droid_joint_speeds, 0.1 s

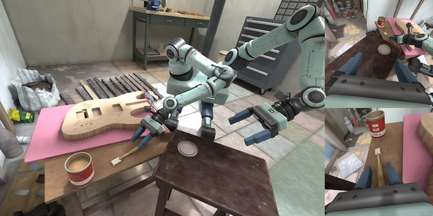R joints -61 108 -84 116 165 26 113, 433 -220 45, 69 -45 -57, -55 -84 0, 42. L joints 13 22 1 100 54 51 52, 431 143 232, 28 -77 -57, -94 -34 0, 94. Torso joints 19. Camera 878 -61 546, -83 -13 -55, -23 97 11

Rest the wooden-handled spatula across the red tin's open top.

[0.08, 0.16, -0.03, -0.11, 0.00, 0.00, 0.16, 0.56, 0.00, 0.00, 0.00, 0.00, 0.00, 0.00, 0.00, 0.00, -0.002]
